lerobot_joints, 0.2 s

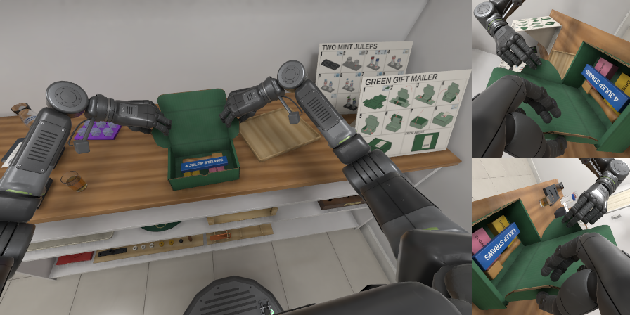R joints 57 29 -35 81 89 -76 -78, 569 -110 976, 41 26 -88, -20 96 19, 20, tips 15 27 124, 24 62 126, 6 63 125, -10 40 66, -21 39 60. L joints 56 31 -35 81 90 -76 -78, 569 119 977, 41 -26 -88, 20 96 -19, 25, tips 15 -24 124, 24 -64 125, 6 -65 125, -10 -40 66, -22 -39 60. Torso joints 298. Base. Head -12 48. Camera 88 -16 1385, 63 -14 -77, -21 -98 1
{"right_j1.pos": 56.5, "right_j2.pos": 29.5, "right_j3.pos": -35.2, "right_j4.pos": 81.0, "right_j5.pos": 89.1, "right_j6.pos": -75.6, "right_j7.pos": -77.7, "right_grip.pos": 21, "right_thumb_x.pos": 15.2, "right_thumb_y.pos": 27.2, "right_thumb_z.pos": 124.3, "right_index_x.pos": 23.7, "right_index_y.pos": 61.8, "right_index_z.pos": 125.5, "right_middle_x.pos": 6.2, "right_middle_y.pos": 63.0, "right_middle_z.pos": 125.0, "right_ring_x.pos": -9.8, "right_ring_y.pos": 40.1, "right_ring_z.pos": 66.4, "right_little_x.pos": -21.4, "right_little_y.pos": 39.1, "right_little_z.pos": 60.1, "left_j1.pos": 56.3, "left_j2.pos": 30.6, "left_j3.pos": -34.8, "left_j4.pos": 81.1, "left_j5.pos": 89.9, "left_j6.pos": -75.6, "left_j7.pos": -78.0, "left_grip.pos": 26, "left_thumb_x.pos": 14.6, "left_thumb_y.pos": -23.9, "left_thumb_z.pos": 124.3, "left_index_x.pos": 23.7, "left_index_y.pos": -63.5, "left_index_z.pos": 125.3, "left_middle_x.pos": 6.0, "left_middle_y.pos": -64.5, "left_middle_z.pos": 125.1, "left_ring_x.pos": -10.0, "left_ring_y.pos": -40.2, "left_ring_z.pos": 65.9, "left_little_x.pos": -21.7, "left_little_y.pos": -39.0, "left_little_z.pos": 60.0, "t1.pos": 298.4, "forward.pos": 0.0, "left.pos": 0.0, "turn_left.pos": 0.0, "pan.pos": -11.9, "tilt.pos": 48.0}

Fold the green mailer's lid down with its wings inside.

{"right_j1.pos": 55.0, "right_j2.pos": 29.6, "right_j3.pos": -34.8, "right_j4.pos": 83.5, "right_j5.pos": 87.7, "right_j6.pos": -73.0, "right_j7.pos": -75.3, "right_grip.pos": 17, "right_thumb_x.pos": 15.2, "right_thumb_y.pos": 26.4, "right_thumb_z.pos": 124.2, "right_index_x.pos": 23.6, "right_index_y.pos": 55.8, "right_index_z.pos": 125.6, "right_middle_x.pos": 6.2, "right_middle_y.pos": 58.0, "right_middle_z.pos": 125.1, "right_ring_x.pos": -9.9, "right_ring_y.pos": 40.2, "right_ring_z.pos": 66.5, "right_little_x.pos": -21.2, "right_little_y.pos": 39.1, "right_little_z.pos": 60.2, "left_j1.pos": 54.6, "left_j2.pos": 30.9, "left_j3.pos": -34.4, "left_j4.pos": 83.8, "left_j5.pos": 88.6, "left_j6.pos": -72.9, "left_j7.pos": -75.6, "left_grip.pos": 22, "left_thumb_x.pos": 14.7, "left_thumb_y.pos": -24.5, "left_thumb_z.pos": 124.0, "left_index_x.pos": 23.7, "left_index_y.pos": -58.6, "left_index_z.pos": 125.3, "left_middle_x.pos": 6.0, "left_middle_y.pos": -60.0, "left_middle_z.pos": 125.1, "left_ring_x.pos": -10.1, "left_ring_y.pos": -40.2, "left_ring_z.pos": 66.2, "left_little_x.pos": -21.5, "left_little_y.pos": -39.0, "left_little_z.pos": 60.1, "t1.pos": 298.4, "forward.pos": 0.2, "left.pos": 0.0, "turn_left.pos": 0.0, "pan.pos": -11.9, "tilt.pos": 48.0}
